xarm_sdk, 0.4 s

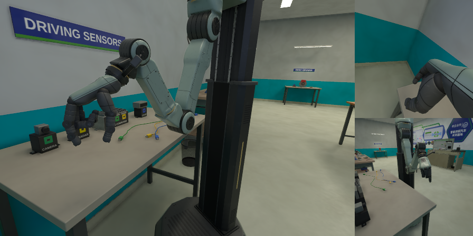R 563 173 185, 5 25 -97, 98 -20 0, 30, tips 20 22 148, 20 90 150, 8 52 89, -13 48 79. Base. Camera 601 628 351, -52 -81 -26, -85 53 3
arm.set_servo_cartesian([563.4, 173.1, 184.7, 179.8, -14.6, 78.3])
arm.set_gripper_position(218)
arm.move_thumb(19.8, 22.4, 148.3)
arm.move_index(20.1, 89.7, 149.7)
arm.move_middle(7.8, 52.5, 89.1)
arm.move_ring(-13.2, 48.2, 79.4)
base.move(0.0, 0.0, 0.0)

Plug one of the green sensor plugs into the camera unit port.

arm.set_servo_cartesian([540.6, 79.2, 157.0, 180.0, -19.6, 73.6])
arm.set_gripper_position(111)
arm.move_thumb(19.7, 30.2, 147.5)
arm.move_index(20.5, 81.2, 148.9)
arm.move_middle(7.8, 52.4, 88.6)
arm.move_ring(-13.8, 48.5, 78.0)
base.move(0.2, 0.0, 0.0)
